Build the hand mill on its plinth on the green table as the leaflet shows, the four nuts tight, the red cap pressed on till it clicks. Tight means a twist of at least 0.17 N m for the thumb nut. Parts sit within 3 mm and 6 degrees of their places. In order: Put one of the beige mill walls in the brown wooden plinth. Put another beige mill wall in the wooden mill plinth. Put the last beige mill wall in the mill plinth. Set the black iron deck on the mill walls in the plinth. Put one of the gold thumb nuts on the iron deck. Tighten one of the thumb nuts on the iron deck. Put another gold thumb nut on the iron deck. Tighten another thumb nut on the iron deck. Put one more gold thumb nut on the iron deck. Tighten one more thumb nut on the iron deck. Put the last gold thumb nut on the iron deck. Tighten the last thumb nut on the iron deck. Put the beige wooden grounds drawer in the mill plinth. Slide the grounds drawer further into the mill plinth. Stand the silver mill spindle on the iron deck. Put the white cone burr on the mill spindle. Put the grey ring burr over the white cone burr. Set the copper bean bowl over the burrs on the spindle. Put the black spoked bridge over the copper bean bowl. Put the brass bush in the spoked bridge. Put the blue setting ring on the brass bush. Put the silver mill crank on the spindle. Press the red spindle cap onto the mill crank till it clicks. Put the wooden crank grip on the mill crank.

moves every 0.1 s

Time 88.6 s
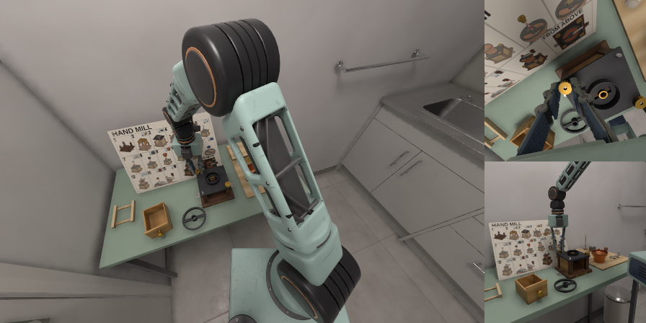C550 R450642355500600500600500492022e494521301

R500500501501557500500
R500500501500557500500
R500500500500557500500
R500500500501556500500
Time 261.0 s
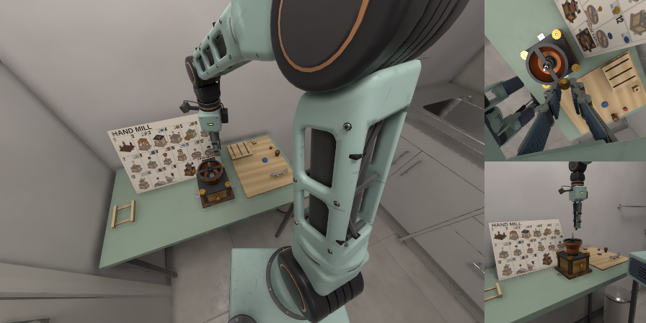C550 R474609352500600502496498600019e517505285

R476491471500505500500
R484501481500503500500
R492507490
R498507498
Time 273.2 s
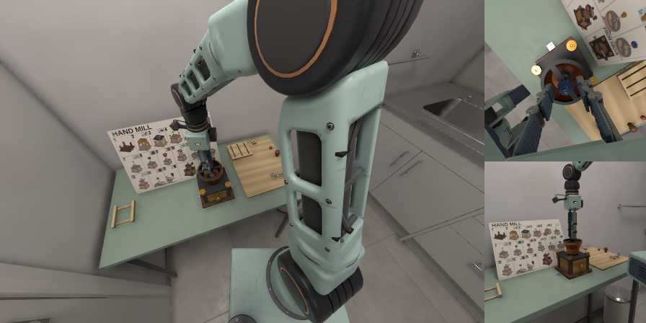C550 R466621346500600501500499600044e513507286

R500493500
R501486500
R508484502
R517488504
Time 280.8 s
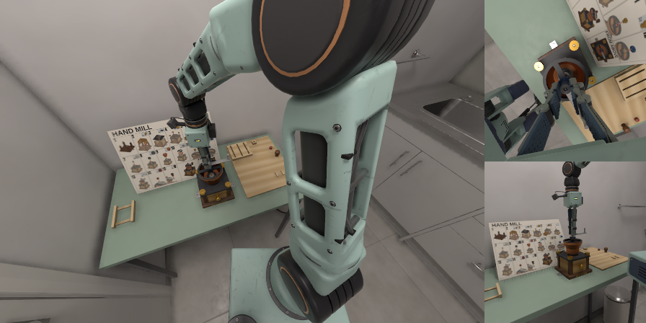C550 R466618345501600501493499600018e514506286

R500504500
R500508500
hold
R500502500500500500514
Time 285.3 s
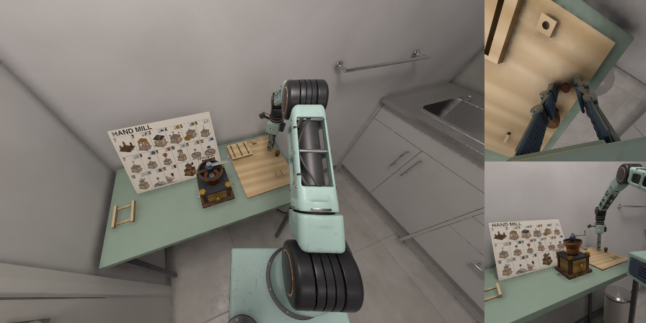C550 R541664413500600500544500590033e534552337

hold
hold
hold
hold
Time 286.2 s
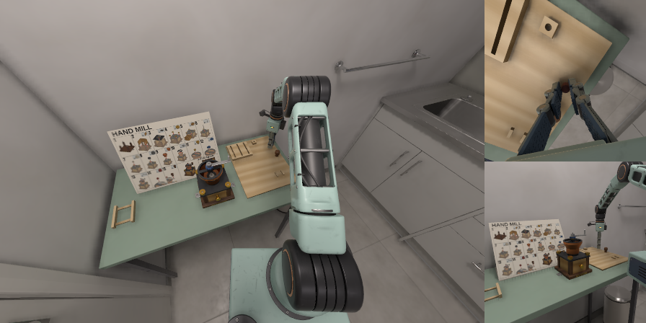C550 R541659412500600500544500590016e534549336

R483463484500497500500
R476460478500496500500
R471461474499496500500e483464474
R469465471499496500500
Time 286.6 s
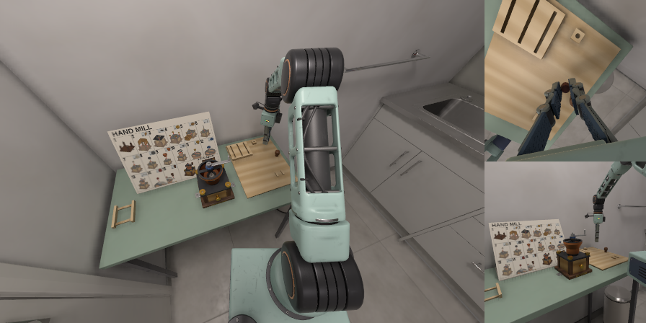C550 R530642402500600502539499592016e529534326

R467467470499495500500
R466468469499495500500
R465469468498495500500
R465471467498495500500
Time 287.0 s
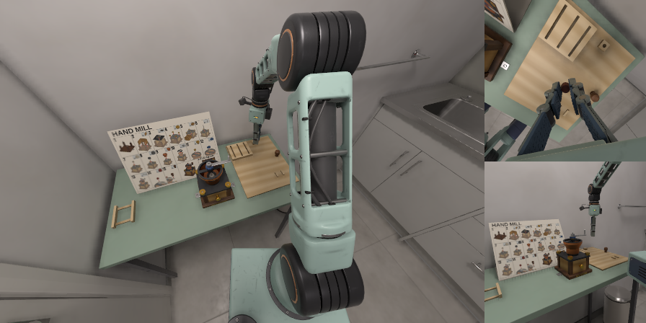C550 R515629389500600501532499595016e523520313

R465473468499495500500
R464475468499495500500
R463475466499495500500
R462476466499495500500
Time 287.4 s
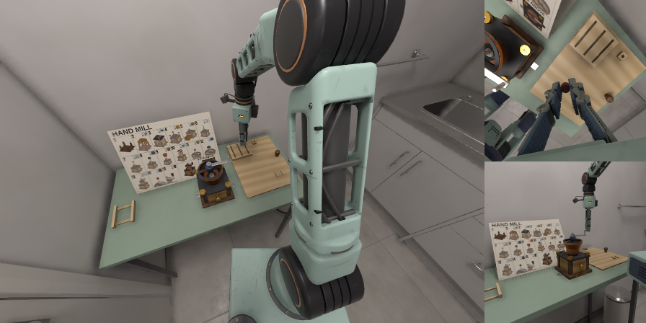C550 R499618375500600501525499597016e520512299

R462478466499495500500
R462480465499495500500
R462481464499495500500
R460484463499495500500
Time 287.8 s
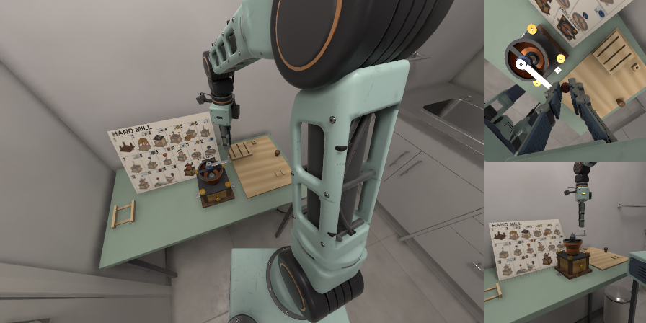C550 R485610362500600501518499598016e517507288

R460488465499495500500
R464497467499495501500
R470504472500496501500
R480511481
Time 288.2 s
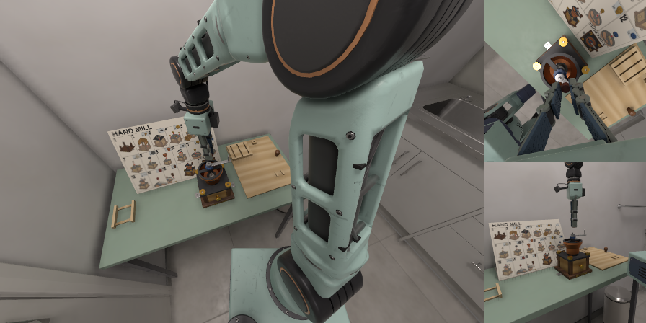C550 R468609347500600501511499599016e515505282

R489514491499499500500
R497510497
R500504500
hold
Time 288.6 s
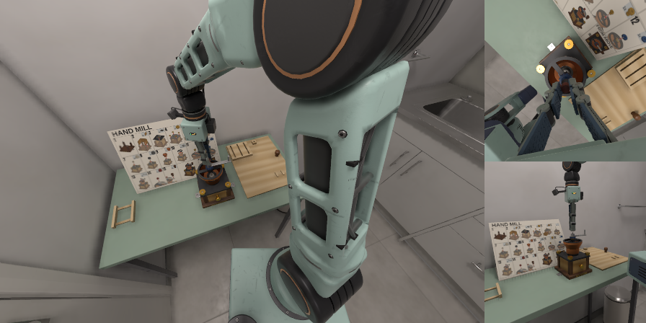C550 R466612345500600500511500599016e514505283

hold
R500502501501500500500
R500504501
R500507500
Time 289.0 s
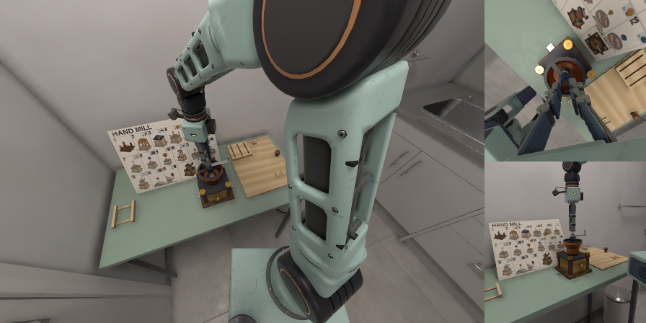C550 R466613346500600501511499599016e514505283

R500509500
R500506500500500501500
hold
hold
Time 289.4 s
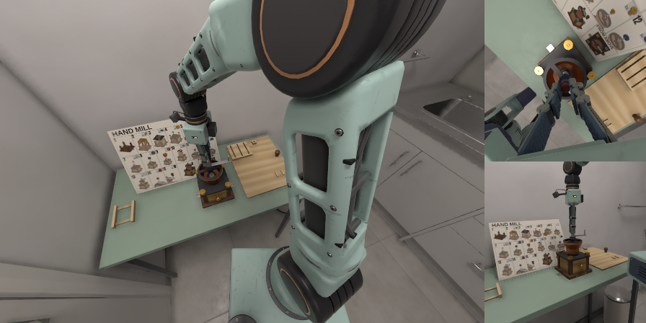C550 R466615346499600501511499599016e514506284

hold
R500503500
R500505500
R500507500
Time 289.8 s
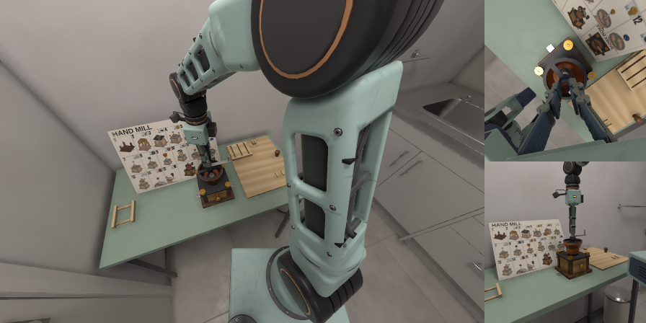C550 R466616346499600501511499599016e513506284

R500509500
R500509500
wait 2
R500508500
R500506500
R500503500
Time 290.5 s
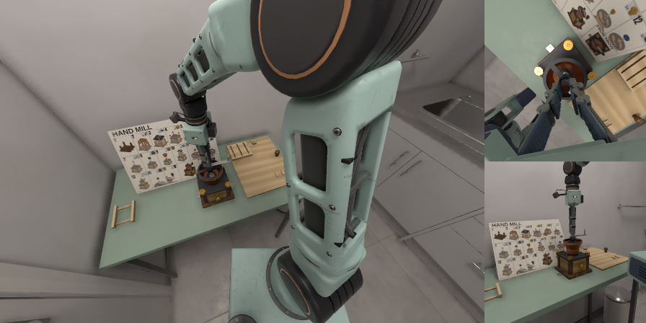C550 R466616346499600501511499599016e513506284

R500500500
R500497500
hold
hold
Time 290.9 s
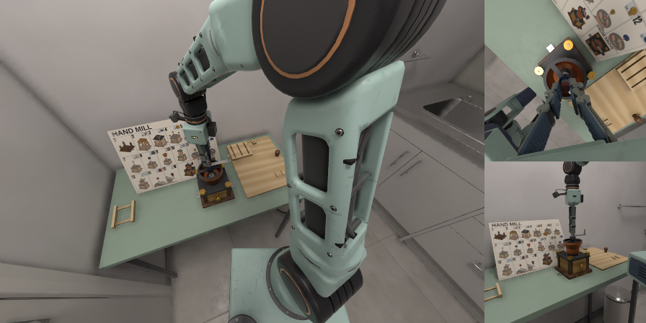C550 R466615346499600501511500599017e514506284

hold
R500501500
R500502500
R500502500
R500501500500500500513
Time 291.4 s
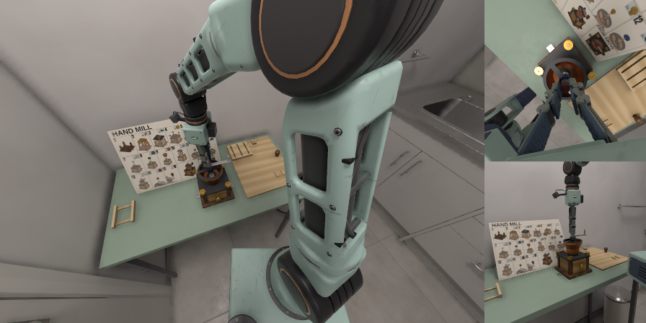C550 R466616346499600501511500599016e514506284

hold
hold
hold
R500499500
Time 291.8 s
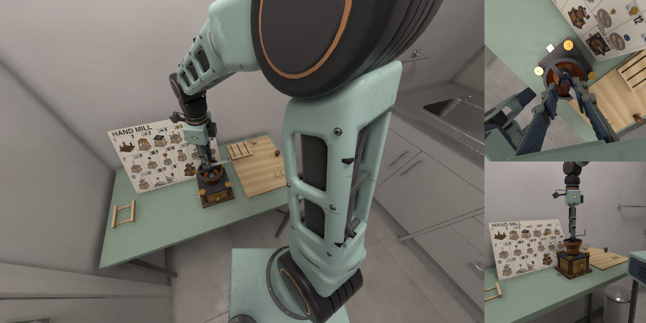C550 R466616346499600501511500599030e514506284

R501492501
R502484502
R509478506500502500500
R518478512500503500500
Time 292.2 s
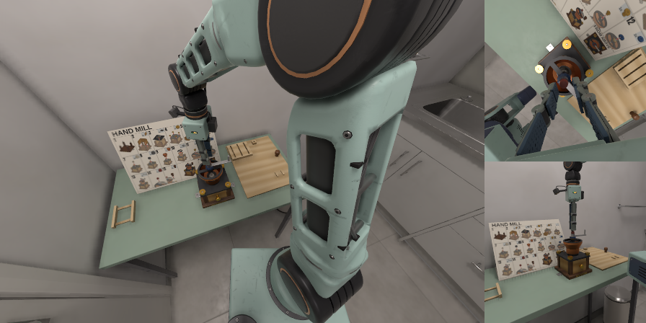C550 R467611346499600501511499599030e515505282

R531486520500504500500
R539496526500506500512
R543505529500507500500
R543511529500506499500
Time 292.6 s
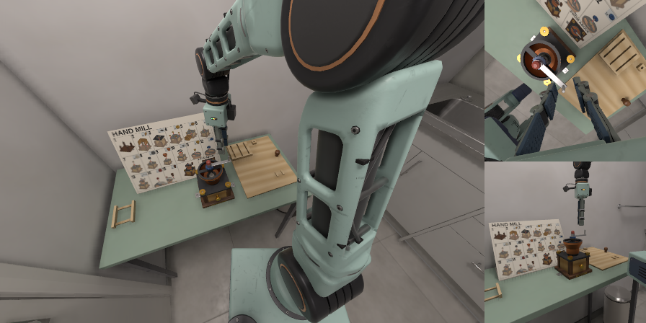C550 R481607355499600501519499598034e519505284

R542515529500506499500
R542517528500506500500
R542519528500506500500
R541521527501506499500
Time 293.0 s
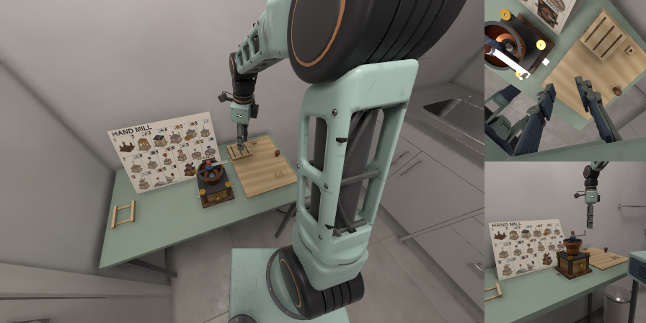C550 R502614369499600500528500596042e522508292

R540523527501506499500
R539523526501506500500e504513524
R540525527501506500500
R539526526501506500500
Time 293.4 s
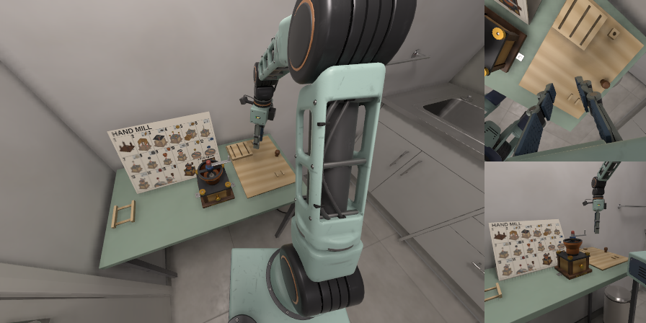C550 R517623379500600500536500593042e524513303

R538527526500506500500
R539528525500505499500
R537530525501505499500
R534531523501505500500
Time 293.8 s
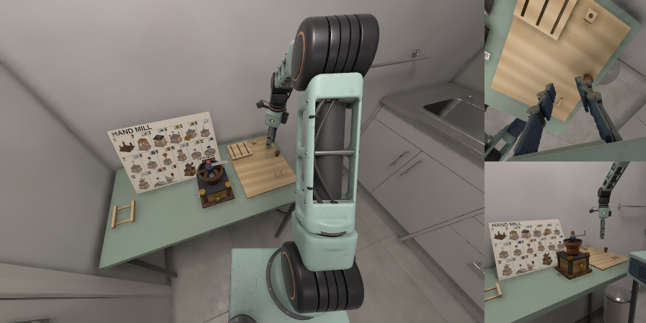C550 R536636391500600500545500590042e530523316

R532533521501505500500
R527532519501504500500
R517526512501503499500
R509519506
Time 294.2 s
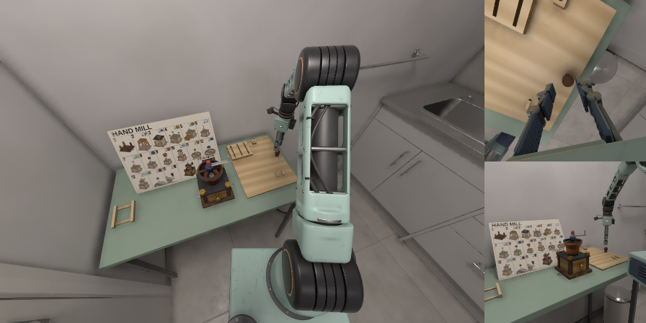C550 R547649398500600500550500587042e535533325

R503509503
R501502501501500500500
hold
hold
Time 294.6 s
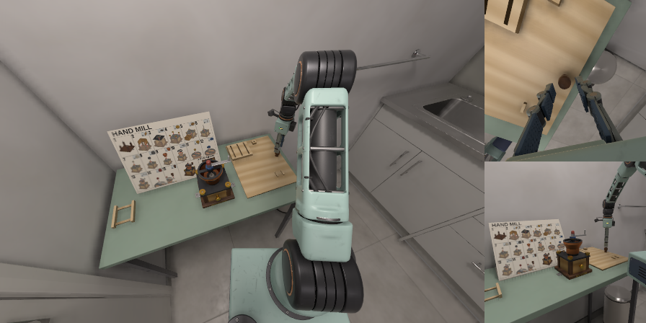C550 R548652399500600501550499586042e536535327

R499504500
R499509499
R500515499
R500517499
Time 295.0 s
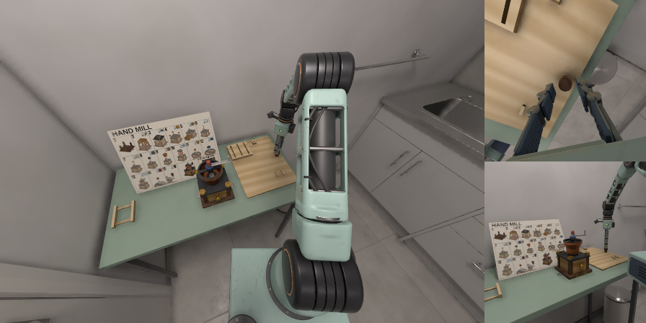C550 R548655399500600501550499586042e536536328

R500515500
R500512500
R500507500
hold
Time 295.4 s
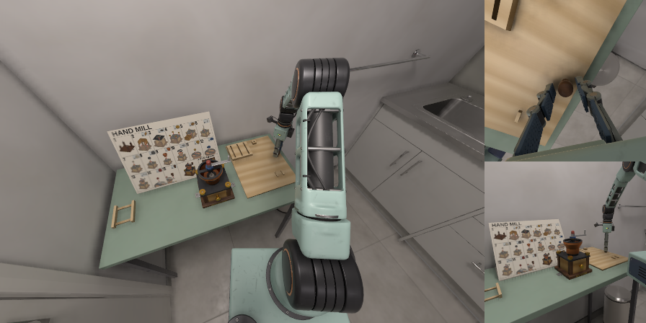C550 R548661399500600501550499586042e536539330

hold
R500500500500500500460
R500500500500500500460
R500500500500500500460
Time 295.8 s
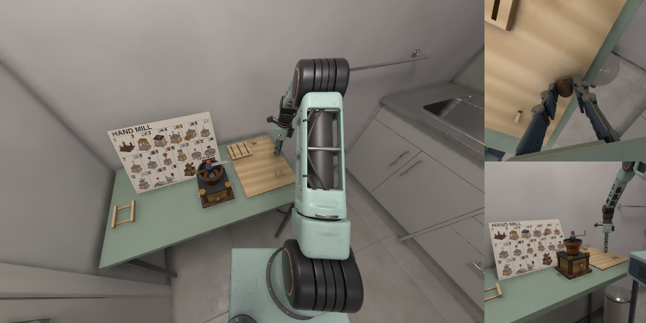C550 R548661399500600501550499586026e536539330

hold
hold
hold
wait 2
R499491499500499500500
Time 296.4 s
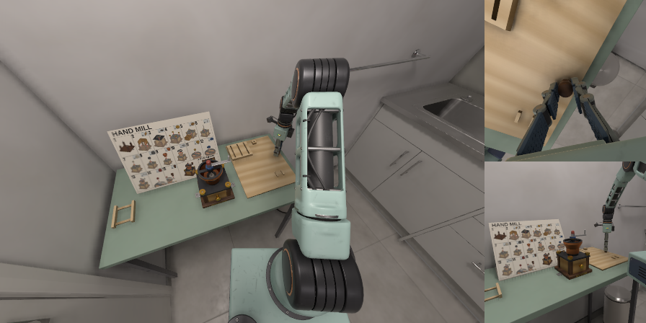C550 R548661399500600501550499586026e536539330

R496482497500496500500
R488471491500488500500
R480464484500480501500
R474460479500473501500
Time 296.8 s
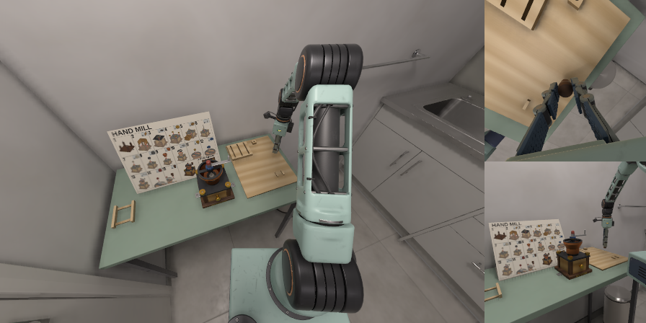C550 R543649395500600502535499594026e535530323

R470461476499468500500
R467463474499465500500
R465464473499463501500e493475470
R465465473499463501500
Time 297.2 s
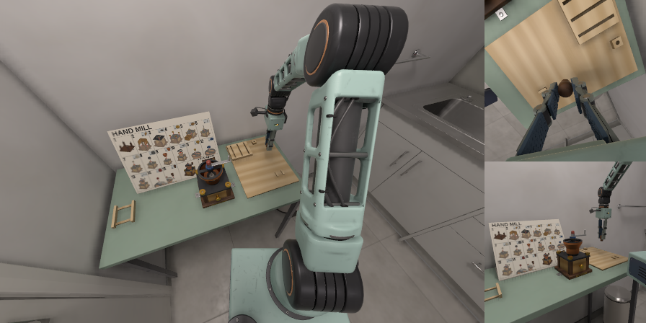C550 R530633384499600502485498599026e533517309

R463466472499461501500
R463468471499461501500
R463469471499461501500
R463470471500460501500
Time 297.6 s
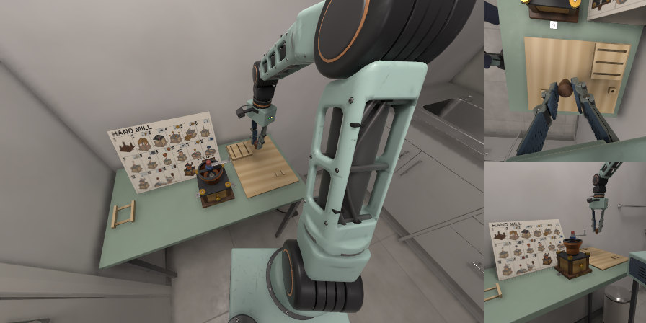C550 R513619372498600500432498574026e531509296

R462472471500460501500
R461473470500459502500
R461476470500458502500
R464483472500461501500
